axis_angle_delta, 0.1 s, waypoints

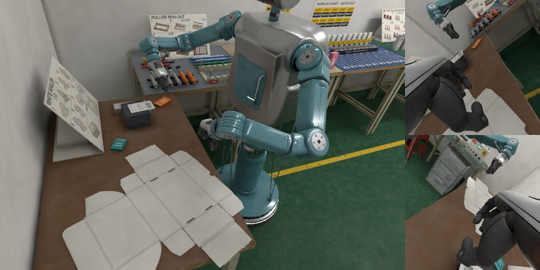R 457 -205 152, 1 18 -98, 3 98 18, 17, tips 17 24 107, 17 70 108, 6 44 74. L 456 206 153, 1 -17 -98, -4 98 -17, 17, tips 17 -24 106, 17 -70 107, 6 -43 74. Base. Camera 858 820 766, -41 -67 -62, -87 48 7

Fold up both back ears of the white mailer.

right position: 0.1 0.1 0.0; rotation: -0.54 0.29 -0.79 0.7; gripper: 1.7; thumb: 0.0 0.0 0.0; index: 0.0 0.0 0.0; middle: 0.0 0.0 0.1
left position: 0.1 0.1 -0.1; rotation: 0.60 0.08 0.79 0.4; gripper: 1.7; thumb: -0.1 0.0 0.0; index: 0.0 0.1 0.1; middle: 0.0 0.0 0.1
base: 3.4 2.8 1.9
